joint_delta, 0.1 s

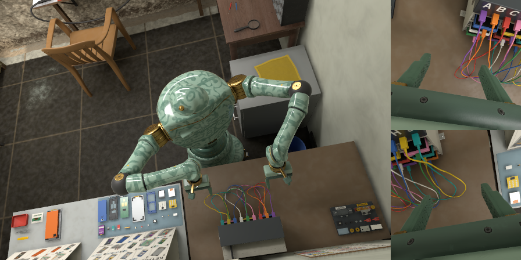R joints 141 45 -109 129 -114 102 -110, 435 -191 265, 34 -12 -93, -35 -94 -1, 80. L joints 134 35 -113 101 -102 75 -159, 574 135 265, 39 -15 -91, -36 -93 0, 80. Torso joints 262. Base. Camera 727 -106 1577, -41 3 -91, 48 86 -18

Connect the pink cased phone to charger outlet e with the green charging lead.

L513525490492521531449500 B500500500
